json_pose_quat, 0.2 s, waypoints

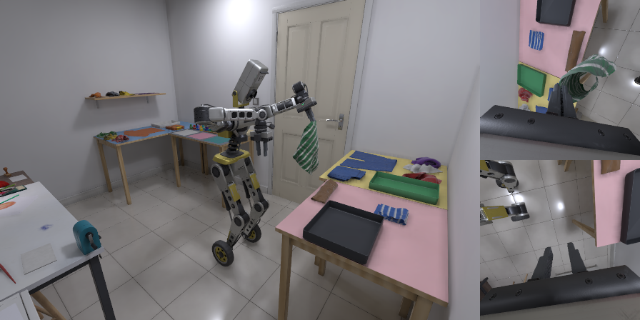R 378 -232 1033, 9 0 -100, 100 4 9, 30. L 494 111 1175, 50 0 -87, -87 0 -50, 2. Base. Camera 1067 -1212 1429, -62 71 -34, 76 65 -2
{"right": {"position": [0.378, -0.232, 1.033], "rotation": [0.030, 0.693, 0.719, 0.031], "gripper": 0.030}, "left": {"position": [0.494, 0.111, 1.175], "rotation": [0.184, -0.684, 0.682, -0.182], "gripper": 0.002}, "base": [0.000, 0.000, 0.000]}

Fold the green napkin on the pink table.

{"right": {"position": [0.380, -0.232, 1.032], "rotation": [0.029, 0.693, 0.719, 0.030]}, "left": {"position": [0.496, 0.111, 1.174], "rotation": [0.183, -0.685, 0.682, -0.181], "gripper": 0.000}, "base": [0.036, 0.000, 0.000]}
